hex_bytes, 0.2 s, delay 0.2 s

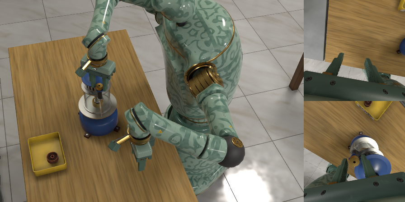R -137 1069 1001, 0 100 0, -93 0 37, 35. L 10 1091 708, 0 100 1, -31 -1 95, 55. Base. Camera 1361, 4 75 66, 100 -5 0

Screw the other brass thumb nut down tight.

7F88048077FD8012E5ADB8008008008008008007F4800800800
